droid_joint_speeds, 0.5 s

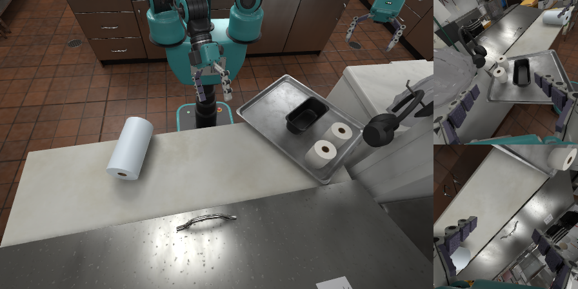R joints -18 5 140 -3 50 73, 514 -26 194, 62 17 -77, 59 54 60, 116. L joints 70 25 129 59 105 72, 384 520 276, 69 -53 -50, -66 -74 -14, 116. Torso joints 256. Camera 962 -101 684, -50 10 -86, 14 99 4

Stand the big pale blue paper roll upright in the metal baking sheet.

[0.43, 0.00, 0.13, 0.02, 0.08, -1.00, 0.00, 0.00, 0.00, 0.00, 0.00, 0.00, 0.00, 0.00, 0.000]
